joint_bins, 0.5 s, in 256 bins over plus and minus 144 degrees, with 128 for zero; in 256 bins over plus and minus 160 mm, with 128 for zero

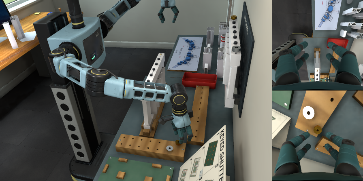R joints 89 34 -107 53 -79 71 78, 622 -291 72, 8 4 -100, -50 86 -1, 40, tips 19 -28 131, 19 28 131, -19 28 131, -19 -28 131. L joints 132 68 -107 93 -73 111 26, 438 384 350, 1 0 -100, 100 1 1, 50, tips 18 33 131, 19 -33 131, -19 -33 131, -19 33 131. Torso joints 656. Base. Camera 733 -1052 834, -30 77 -56, 95 30 -10

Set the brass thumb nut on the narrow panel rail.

125 127 128 125 128 126 127 91 128 128 128 128 128 128 128 128 128 128 128 128 128 128 128 128 128 128 128 113 128 128 128 128 128 128 128 128 128 128 128 128 128 128 128 128
